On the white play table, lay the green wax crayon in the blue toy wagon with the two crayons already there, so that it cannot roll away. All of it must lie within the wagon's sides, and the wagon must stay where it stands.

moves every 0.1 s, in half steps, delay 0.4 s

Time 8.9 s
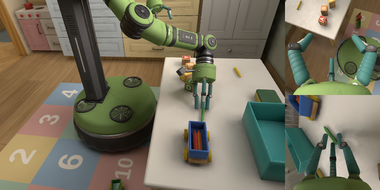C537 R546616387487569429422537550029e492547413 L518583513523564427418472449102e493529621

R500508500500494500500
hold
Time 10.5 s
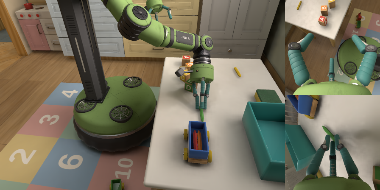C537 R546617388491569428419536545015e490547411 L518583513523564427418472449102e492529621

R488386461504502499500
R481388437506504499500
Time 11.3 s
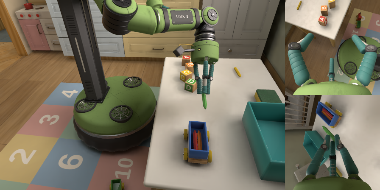C537 R541590373491574433420534549015e482536395 L518583513523564427418472450102e493529621

R489532463511500498500
R494524478
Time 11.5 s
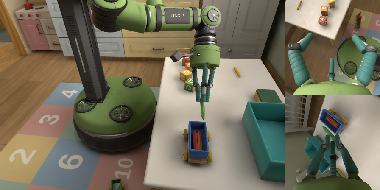C537 R537590362490580440421530553015e476532389 L518583513523564427418472449102e492529621

R496512491
hold
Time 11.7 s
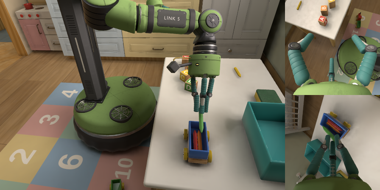C537 R535592355492585448421526556015e472529386 L518583513523564427418472449102e492529621

hold
hold
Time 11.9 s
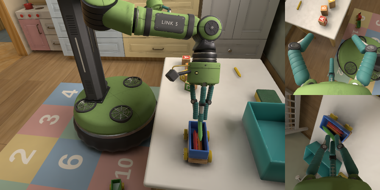C537 R534595351492587451421525557015e471529386 L518583512523564427418472449102e492529621

R498512500504500499500
R496522499508500500500
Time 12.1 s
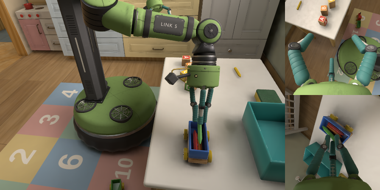C537 R534596351492587451422525557015e471529386 L518583512523564427418472449102e493529621

R496528499509500498500
R498524500508500500500
R500518500
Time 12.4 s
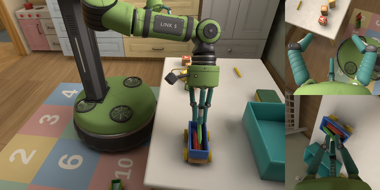C537 R534596351492587451421525557015e471529386 L518583512523564427418472449102e493529621

R500512500
hold
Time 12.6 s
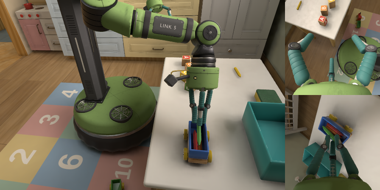C537 R533598351492588453422524557015e471530386 L518583513523564427418472449102e493529621

hold
R500500500
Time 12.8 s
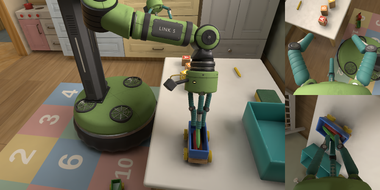C537 R533601351493589455422523558015e471530387 L518583512523564427418472449102e492529621

hold
hold
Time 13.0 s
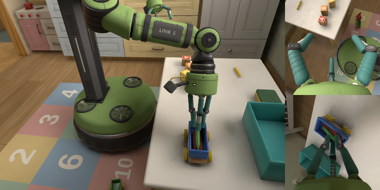C537 R533602351493590456422522558015e471531387 L518583513523564427418472449102e492529621

R500500500500500500510
R500500500500500500504
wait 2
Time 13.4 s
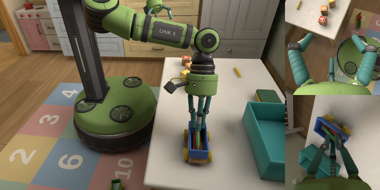C537 R533602351493590456422522558015e471531387 L518583513523564427418472449102e492529621

hold
hold
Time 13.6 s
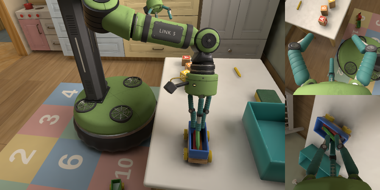C537 R533602351493590456422522558020e471531387 L518583513523564427418472449102e492529621

R500494500
R500484500
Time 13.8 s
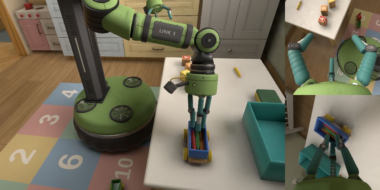C537 R533602351493590456422522558019e471531387 L518583513523564427418472449102e492529621

R500466502498498500500
R499452504494492499500e481472482
R499454504492490498500
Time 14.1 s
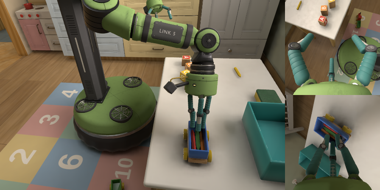C537 R533602351493590456422522558019e471531387 L518583513523564427418472449102e492529621

R499472504
R500492502498498502500
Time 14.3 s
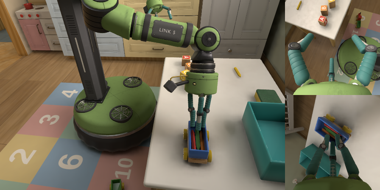C537 R533601351493590456422522558019e471531387 L518583512523564427418472449102e492529621

hold
hold
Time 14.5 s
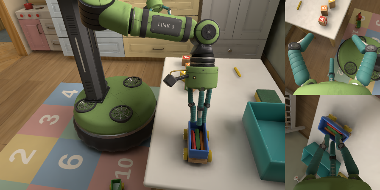C537 R533596351495589454420524555019e470529385 L518583513523564427418472449102e492529621

hold
R499468516490488500540
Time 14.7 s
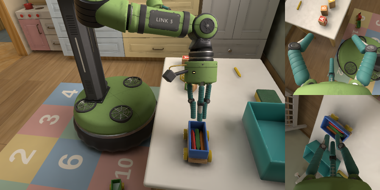C537 R533593352496588452419525553019e468526384 L518583513523564427418472449102e492529621

R497438532480476500540
R493424550474468498540
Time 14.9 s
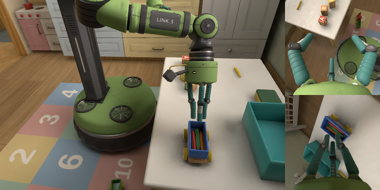C537 R533594351495588452419524553019e468526384 L518583512523564427418472449102e492529621

R490434555475470501540
R493450552479474502540
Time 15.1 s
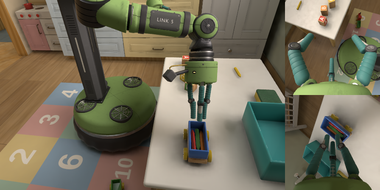C537 R533593351495588452419524553019e468526384 L518583513523564427418472449102e492529621

R496462540484480501529
R497478524
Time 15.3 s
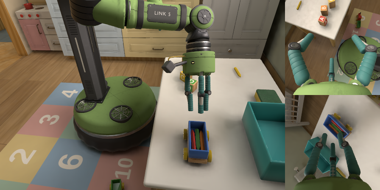C537 R533586355500584445414529543045e466524383 L518583512523564427418472449102e492529621

hold
hold
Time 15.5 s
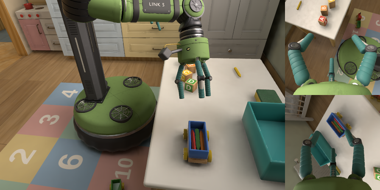C537 R532580360506579439411532532077e462522381 L518583513523564427418472449102e492529621

hold
hold
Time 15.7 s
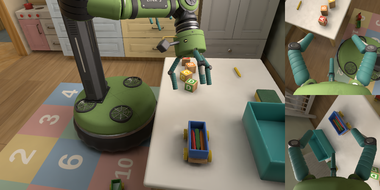C537 R532577364510576436409533525102e461521380 L518583512523564427418472449102e493529621

R500500502
hold
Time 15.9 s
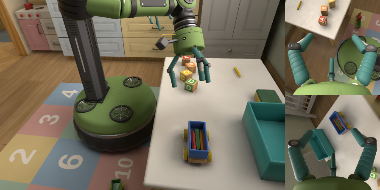C537 R531577365510575435409533524102e460520380 L518583513523564427418472449102e493529621

hold
hold
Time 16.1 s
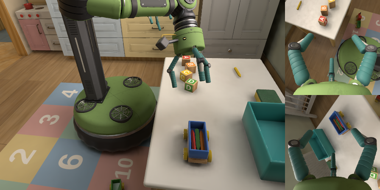C537 R532577364510576435409533524102e460520380 L518583512523564427418472449102e492529621

hold
hold
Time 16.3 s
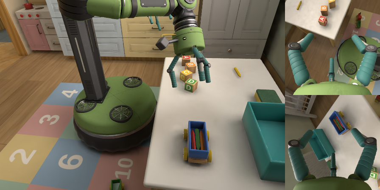C537 R531577365510576435409533524102e461520380 L518583513523564427418472449102e492529621

hold
hold
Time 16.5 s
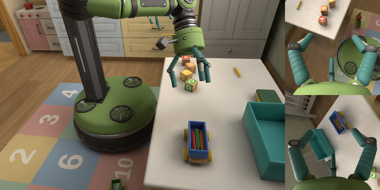C537 R531577365510576435409533524102e461520380 L518583513523564427418472449102e492529621

hold
hold
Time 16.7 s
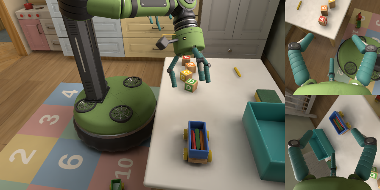C537 R531577365510576435409533524102e461520380 L518583513523564427418472449102e492529621

done
